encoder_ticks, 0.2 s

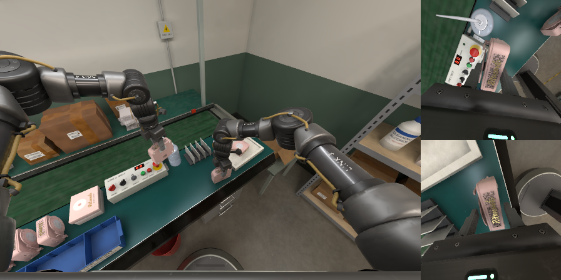R joints 83 2 -115 71 -64 1 45, 546 -57 83, 0 0 -100, -90 -44 0, 56. L joints 106 27 -117 93 -70 14 118, 562 236 265, 0 -1 -100, -61 -79 0, 41. Torso joints 797. Base. Head 0 46. Camera 131 0 744, 70 0 -72, 0 -100 0
2988,2067,742,2851,1319,2058,2555,56,3260,2356,721,3110,1251,2204,3389,41,797,0,0,2048,2047,2569

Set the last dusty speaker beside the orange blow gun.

2987,2068,742,2853,1319,2057,2556,50,3260,2356,722,3111,1251,2204,3390,35,797,0,0,2048,2047,2569
